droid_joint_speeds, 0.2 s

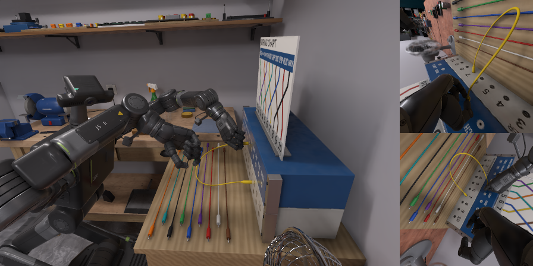R joints 149 46 -100 112 80 -79 -15, 540 -216 196, 56 -61 -56, 55 78 -31, 12, tips 17 28 107, 18 66 108, 7 43 74, -10 40 66, -21 39 60. L joints 126 21 -94 72 94 -52 -63, 706 30 143, 80 14 -58, 5 95 30, 0, tips 18 -36 106, 18 -57 108, 6 -45 63, -10 -43 56, -22 -42 51. Torso joints 136. Base. Camera 612 -694 513, -9 91 -41, 100 8 -4

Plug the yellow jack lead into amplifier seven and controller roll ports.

[0.00, 0.00, 0.00, 0.00, 0.00, 0.00, 0.00, 0.88, 0.000, 0.000, 0.000, 0.000, 0.000, 0.000, 0.000, 0.000, 0.000, 0.000, 0.000, 0.000, 0.000, 0.000, 0.000, 0.00, 0.00, 0.00, -0.01, 0.00, 0.00, 0.00, 1.00, 0.000, 0.000, 0.000, 0.000, 0.000, 0.000, 0.000, 0.000, 0.000, 0.000, 0.000, 0.000, 0.000, 0.000, 0.000, 0.000, 0.000, 0.000, 0.00]
